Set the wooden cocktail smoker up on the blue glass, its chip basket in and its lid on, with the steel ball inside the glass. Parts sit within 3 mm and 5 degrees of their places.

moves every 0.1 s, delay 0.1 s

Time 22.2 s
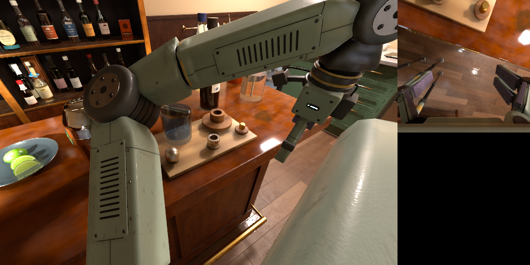C538 R549562322498599516564488576120e467535314 E455538

hold
E509500
E533499
E567499
E599498
E622498
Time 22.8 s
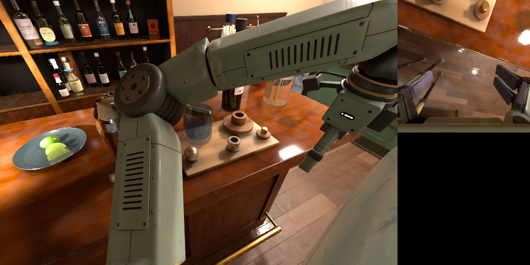C538 R570562307502599516580488559120e488535320 E469538

E632498
E626498
E606498
E572499
hold
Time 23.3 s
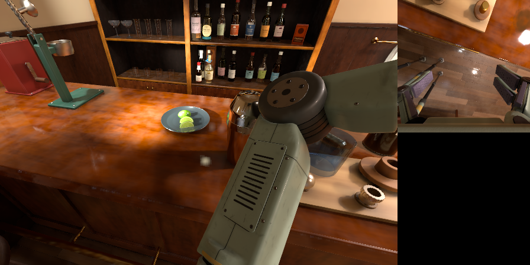C537 R604562250511599512599488501120e545535308 E505537

hold
hold
hold
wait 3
B500499499
B499495498
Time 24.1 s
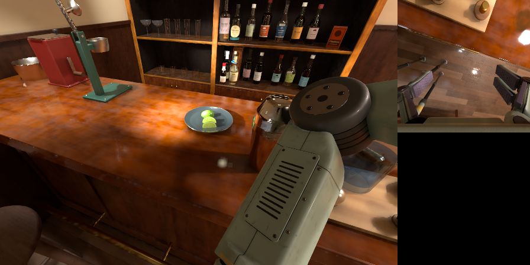C537 R605562244512599511599488495120e549535306 E508537

B498490496
B496484494
B495480491
B495475489
B494471488
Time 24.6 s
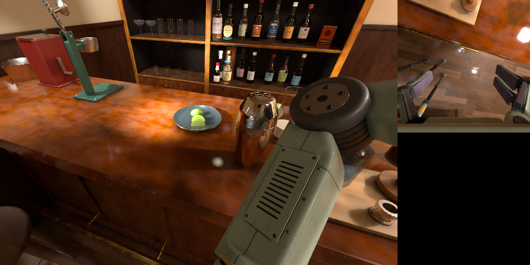C537 R605562244512599511599488495120e550535306 E508537

B493467487
B492465485
B491462483
B491460483
B491459483
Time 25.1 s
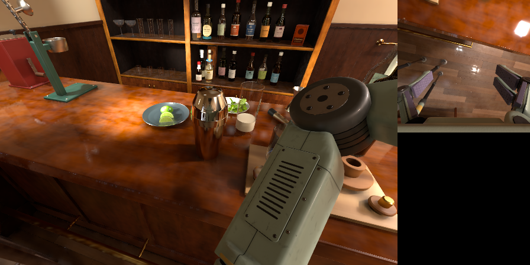C537 R605562244512599511599488495120e546535307 E508537

B490458482
B490459482
B491460483
B491461483
B491462484
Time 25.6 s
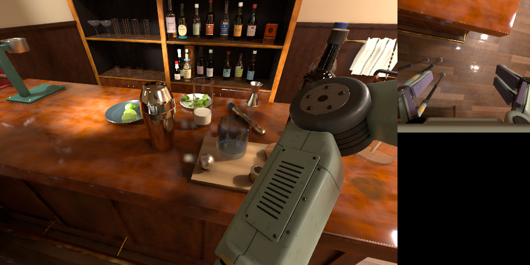C537 R605562244512599511599488496120e549535306 E508537

B492465486
B493469487
B494473488
B495477490
B496482492
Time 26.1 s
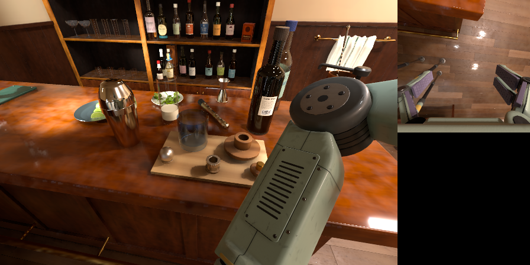C537 R605562244512599511599489495120e549535306 E508537

B497487494
B499492497
hold
hold
hold
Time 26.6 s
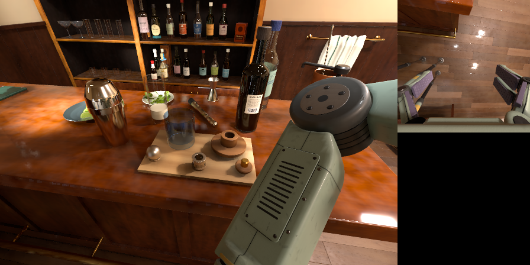C537 R605562244512599511599489496120e549535306 E508537

hold
hold
hold
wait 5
R491498507501500500500
R480496514503499501500
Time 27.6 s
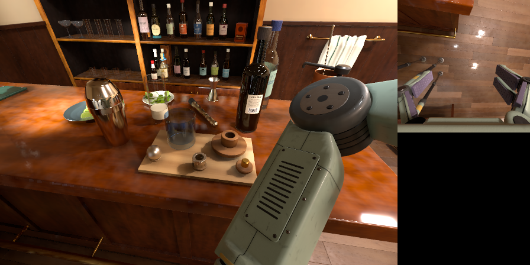C537 R604562245512599512599489495120e548535307 E508537

R468494522505499501500
R461492527506499501500
R457491530506499502500e460493517
R457492531506499502500e452488514
R456491531506498502500e443484510
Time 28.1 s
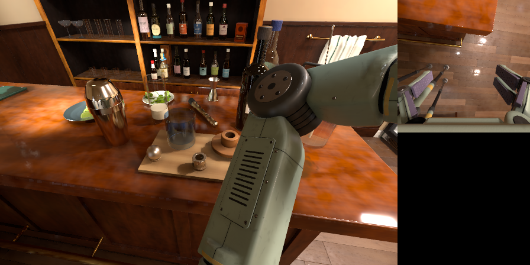C537 R583558260510597522599490496120e528531315 E508537

R456491530506498503500e439483505
R455491531507498503500e435485500
R456492531507499502500e434489497
R455492532506499502500e430493493
R456491532506499502500e430495487
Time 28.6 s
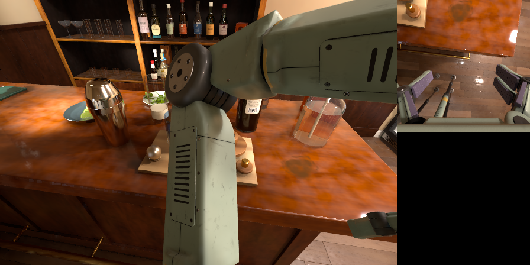C537 R558553276507594533600493498120e492526315 E508537

R456491531507498502500e431497479
R456490530507498503500e432499473
R456490530507498503500e435503469
R456491530507498502500e439508468
R456491531506499502500e443512466
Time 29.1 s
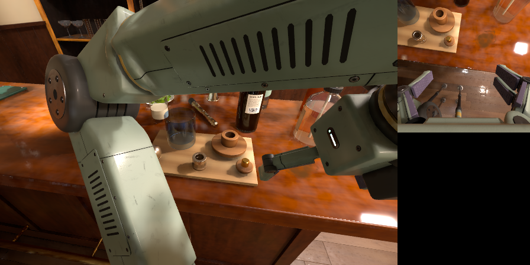C537 R534548293503589545600496500120e456527301 E508537

R455491532506499502500e448516465
R456491531507498501500e455519466
R457491530507498501500e461520467
R456491531507498502500e463518461
R455491531507499502500e466515453
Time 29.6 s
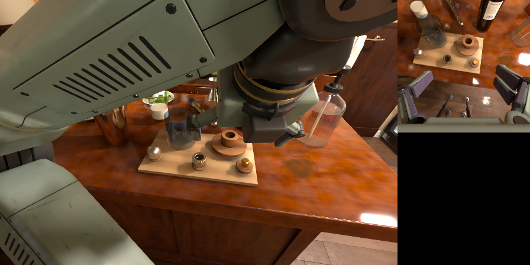C537 R509543309500584554600498502120e431537281 E508537

R457491530507499501500e470512447
R461491528507499501500e478508449
R468493523506499501500e486504457
R479495515504499501500e493501471
R490497508e497500484
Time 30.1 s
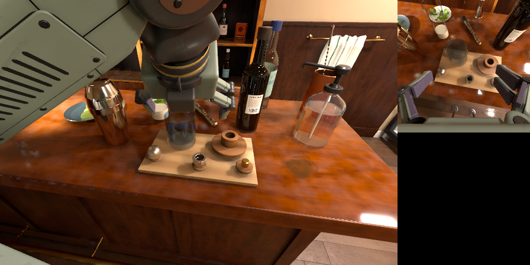C537 R491540322498578562600500504120e422542260 E508537

R497499503
hold
R500500500
hold
hold
R495506500500497500490
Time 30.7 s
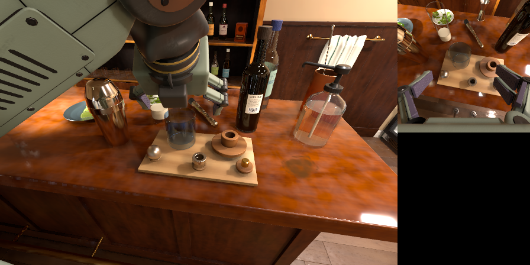C537 R490539323497578563600500504120e421541256 E508537

R489513500499495499477
R485517501499493499500
R485518501499493500470
R486517500498493500500e497502481
R485517500499493500474e500497474
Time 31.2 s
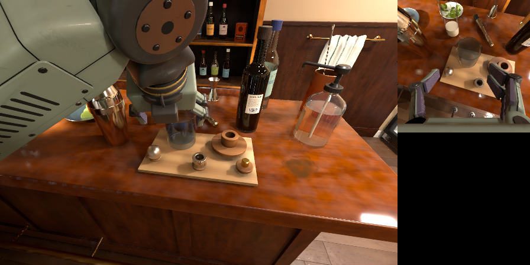C537 R482548323491579561599500516090e419545250 E508537

R485517500499493500500e499500478
R485518501499493500480
R486517501499493500500
R485517500500492500482
R487515500500493500500
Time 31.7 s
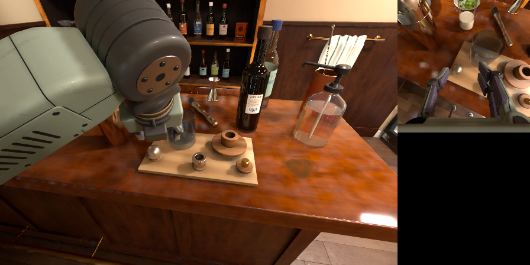C537 R474558323482580558595500530056e418547241 E508537

R489512500500495500500
R494507500500497500500
hold
hold
hold
hold
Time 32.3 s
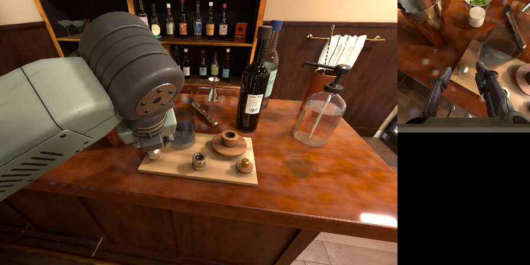C537 R471561323479580557594500535051e417548239 E508537

R499509503
R499518506
R498521506
R498519505
R499516504
